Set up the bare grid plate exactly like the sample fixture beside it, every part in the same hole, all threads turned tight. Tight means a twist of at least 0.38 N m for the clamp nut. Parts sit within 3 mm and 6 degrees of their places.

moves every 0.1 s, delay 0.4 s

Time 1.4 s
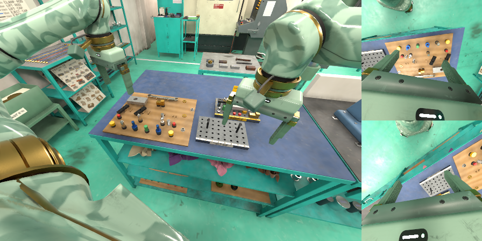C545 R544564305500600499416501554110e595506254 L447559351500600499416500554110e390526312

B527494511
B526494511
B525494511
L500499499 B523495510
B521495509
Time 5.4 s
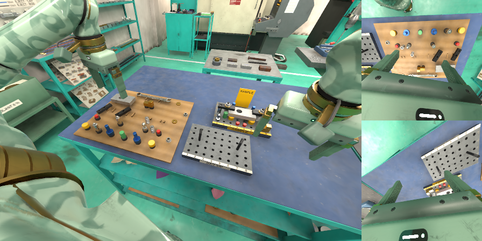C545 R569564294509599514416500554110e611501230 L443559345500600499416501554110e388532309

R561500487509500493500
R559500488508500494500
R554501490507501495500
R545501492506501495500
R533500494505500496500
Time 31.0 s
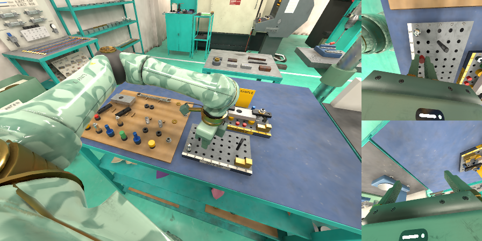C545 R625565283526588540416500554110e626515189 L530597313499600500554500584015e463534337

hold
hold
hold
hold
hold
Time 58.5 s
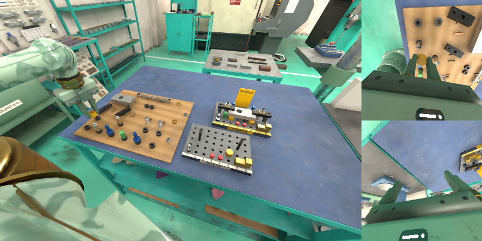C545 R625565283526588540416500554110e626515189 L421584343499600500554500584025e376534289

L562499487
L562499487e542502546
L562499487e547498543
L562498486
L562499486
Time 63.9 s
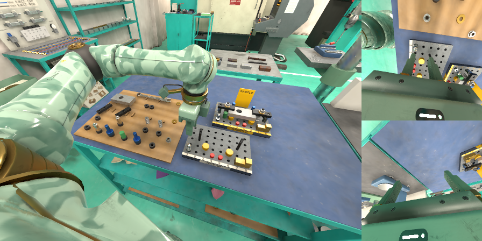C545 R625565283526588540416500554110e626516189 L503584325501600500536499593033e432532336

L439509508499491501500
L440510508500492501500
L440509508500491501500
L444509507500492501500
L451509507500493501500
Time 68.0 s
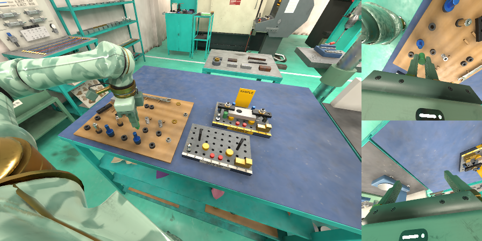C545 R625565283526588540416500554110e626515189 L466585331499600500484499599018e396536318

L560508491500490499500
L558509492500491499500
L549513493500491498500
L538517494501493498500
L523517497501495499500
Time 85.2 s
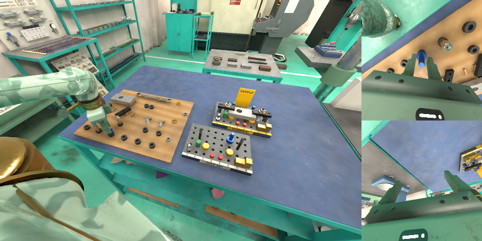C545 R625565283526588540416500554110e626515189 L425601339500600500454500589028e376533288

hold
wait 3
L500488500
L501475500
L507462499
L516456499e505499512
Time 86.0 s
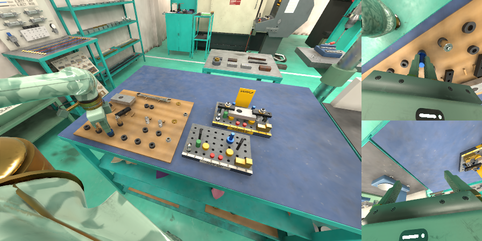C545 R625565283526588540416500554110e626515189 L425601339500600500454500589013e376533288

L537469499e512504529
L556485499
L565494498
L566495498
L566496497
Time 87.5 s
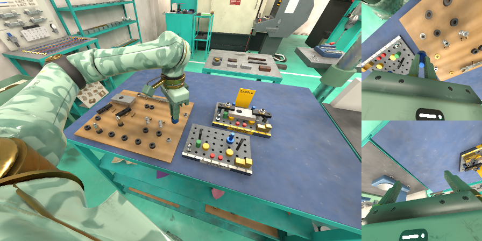C545 R625565283526588540416500554110e626516189 L502580337499600499454500589013e435536337

L515539500
L503534501
L500523501
L500512500
hold
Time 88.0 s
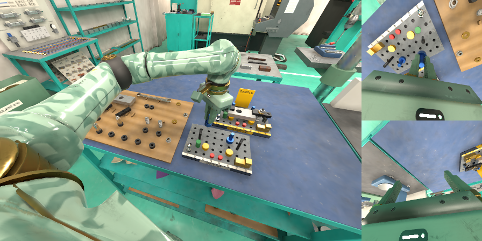C545 R625565283526588540416500554110e625516189 L528588336500600499454500589013e457544337

hold
hold
L499499500
hold
L499499500
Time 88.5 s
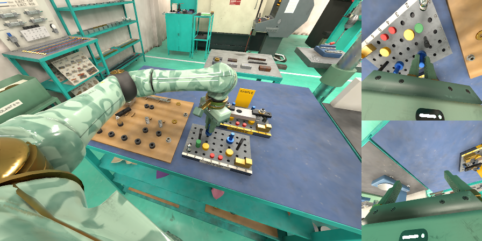C545 R625565283526588540416500554110e626516189 L529597336500600500454500589013e457548337

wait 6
L500501499
L500503499
L499504499
L499504499
L500503499
L500503500
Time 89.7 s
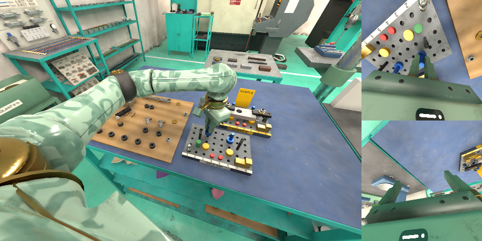C545 R625565283526588540416500554110e626516189 L529598336500600500454500589013e457548337

hold
hold
hold
L500503500
L500507499
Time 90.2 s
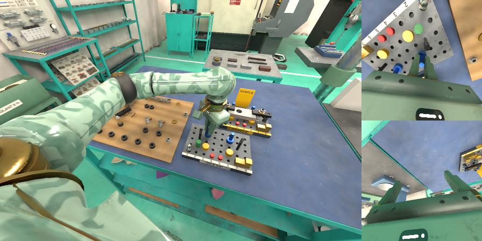C545 R625565283526588540416500554110e626516189 L529600336500600500454500589013e457550337

L500505500
L500501500
hold
hold
L500501500500500500519
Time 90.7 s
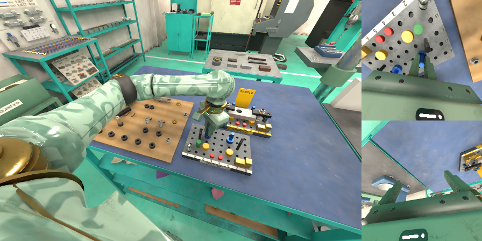C545 R625565283526588540416500554110e626516189 L529602336500600500454500589013e457551336

hold
hold
hold
L499497499
L499488499
L498477500
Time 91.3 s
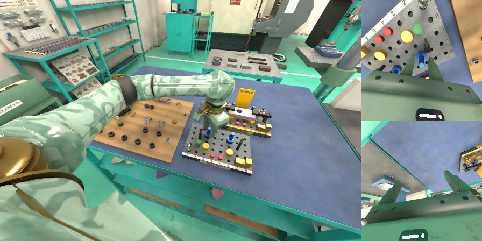C545 R625565283526588540416500554110e626516189 L529603336500600500454500589032e457551336

L491467501500499500500
L481462503
L463473507500499500500e466485502
L446489510500498500500e449496499
L438499511499497501500e441501494
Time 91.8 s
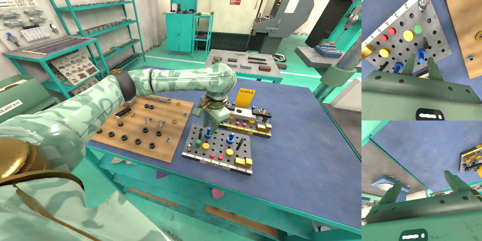C545 R625565283526588540416500554110e626515189 L527593336501600500453500588032e455545337

L437502512
L437503511500498501500
L437504511500497501500
L436504511
L436504512499498500500
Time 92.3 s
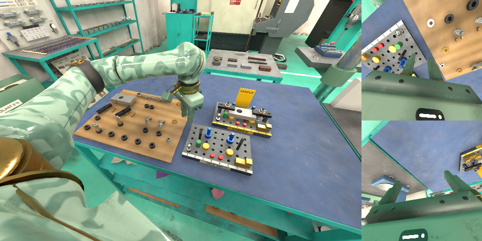C545 R625565283526588540416500554110e626515189 L500586341501600500450500587032e428541335

L437503512500497500500
L437503511500497501500
L437504511500498501500
L439503511500498501500
L446504510500498501500
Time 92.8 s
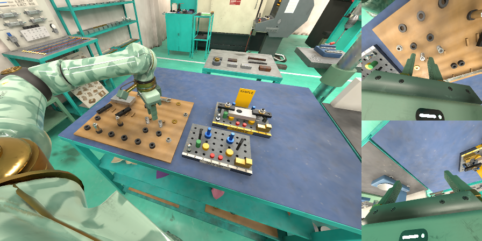C545 R625565283526588540416500554110e626516189 L465588348501600500446501584032e399539320

L455506508500498501500
L469509505
L482510503
L492506501
hold
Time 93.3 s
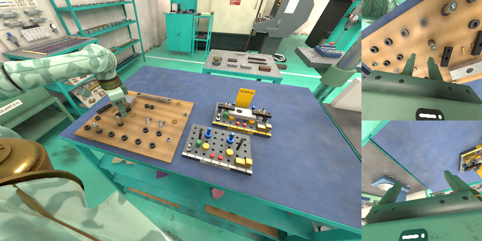C545 R625565283526588540416500554110e626516189 L435591354500600500443500582032e383534303

L500500500
hold
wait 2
L501499499
hold
hold
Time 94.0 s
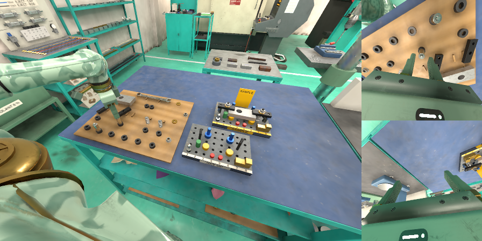C545 R625565283526588540416500554110e626515189 L430594354500600500443500582032e382533301

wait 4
L500506500
L500513500
L500516500
L499516500
L499513500
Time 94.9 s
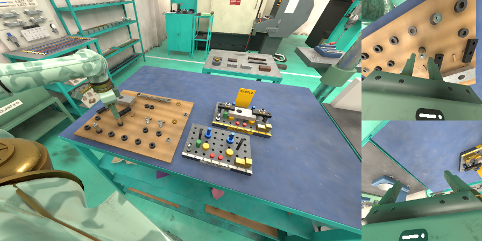C545 R625565283526588540416500554110e626516189 L430595354500600500443500582032e382533301

L500510499
hold
L500501500
hold
hold
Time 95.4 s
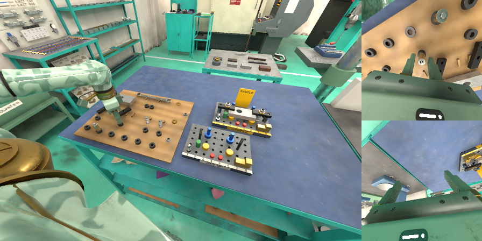C545 R625565283526588540416500554110e626515189 L430603354500600500443500582032e383534302

L500499500500500500468
hold
hold
hold
hold
L500499499
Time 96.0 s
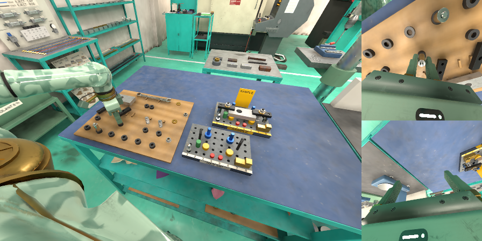C545 R625565283526588540416500554110e626516189 L430603355500600500443500582017e383534302

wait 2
L500489500
L500476500
L501463499
L503454498
L512450496
L523452493
L540470489
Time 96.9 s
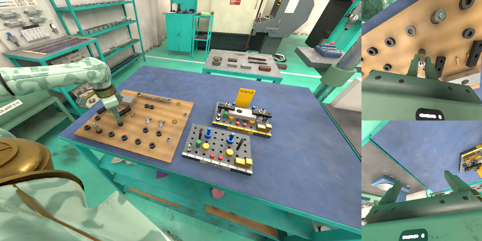C545 R625565283526588540416500554110e626515189 L430596354500600500443500582017e382533301

L554490485
L561500483e530510536
L561500483e534508535
L560498483
L561499482
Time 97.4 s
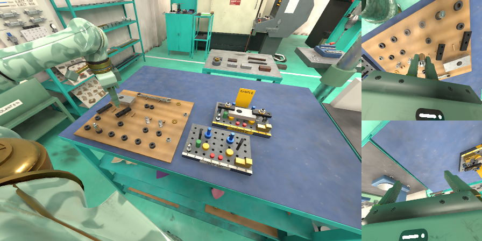C545 R625565283526588540416500554110e626515189 L444575351500600500443500582017e389535311

L561499483
L560499483
L560499482
L561499482
L560499483e559500513
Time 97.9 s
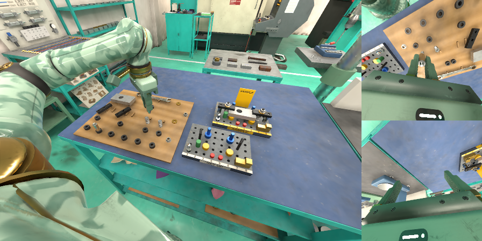C545 R625565283526588540416500554110e626515189 L477575341499600500443500582017e412538329

L560500483e560502508
L561500483e561499502
L561499483e560498497
L560499482e559499492
L560500483e559499487
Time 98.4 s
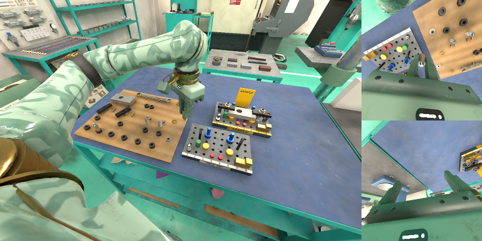C545 R625565283526588540416500554110e626515189 L511575332499600500443500582017e445537338

L560499483e559499481
L558503483e555502477
L546520487e542516479
L530539492e526530484
L515546497500500499500e511534490
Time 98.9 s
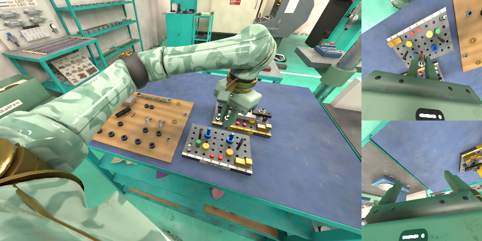C545 R625565283526588540416500554110e626515189 L544575323499600499443500582017e479535332

L506543499e503532493
L501533500
L500522500
L499512501
hold
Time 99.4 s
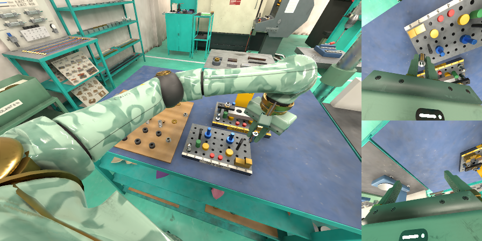C545 R625565283526588540416500554110e626515189 L562591317499600500443500582017e492549324

hold
hold
hold
hold
hold
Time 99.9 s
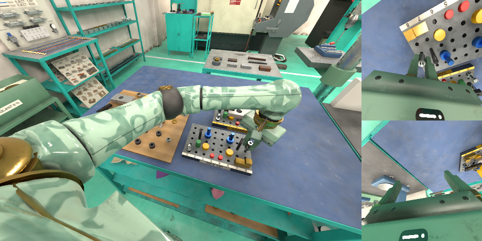C545 R625565283526588540416500554110e626515189 L563600318499600500443500582017e492553323

hold
L500501499
L499502499
L499503499
L499504499
L500504500
L500503500
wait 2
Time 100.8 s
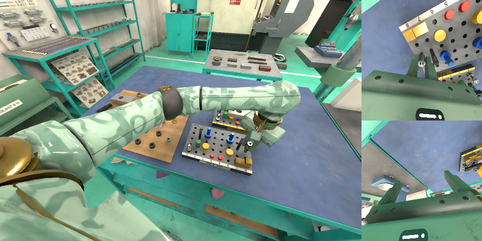C545 R625565283526588540416500554110e626515189 L563601317499600500443500582017e491554323

hold
hold
L500504500
L500507500
L499505499
hold
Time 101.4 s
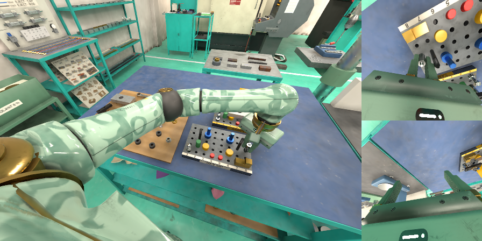C545 R625565283526588540416500554110e626515189 L563602317499600500443500582017e491555323

hold
hold
L500501500500500500515
hold
hold
L499499499
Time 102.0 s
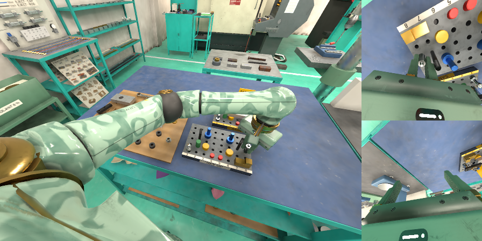C545 R625565283526588540416500554110e626515189 L563604317500600500443500582017e491556323

L499493499
L499483500
L499470500
L499457500
L496447501
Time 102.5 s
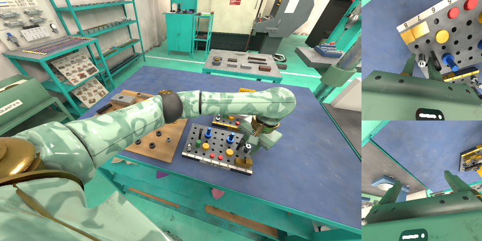C545 R625565283526588540416500554110e626515189 L562604317500600500443500582032e491555323

L490443501
L474455504e479470514
L454480508e460489521
L441499511e446501524
L437506511e442505520
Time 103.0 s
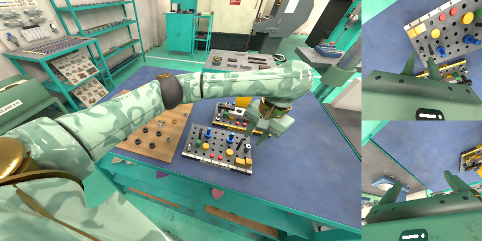C545 R625565283526588540416500554110e626516189 L561583318500600500443500582032e490538326

L437508510e440507515
L437507510e438506509
L437508510e437506504
L436508510e436507498
L436508510e435507492
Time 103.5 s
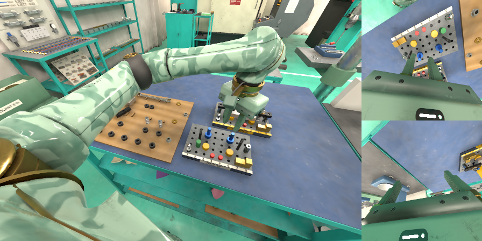C545 R625565283526588540416500554110e626516189 L534576322501600500443500582032e462537337

L437507511e436505485
L437508511e435504479
L436508510e437502473
L436508510
L436507511
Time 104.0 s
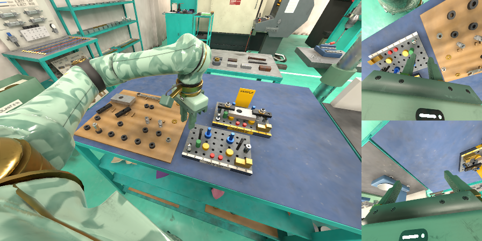C545 R625565283526588540416500554110e626516189 L496580329501600500443500582032e426541335

L436507510
L436508510
L437507510
L437507511
L437507511
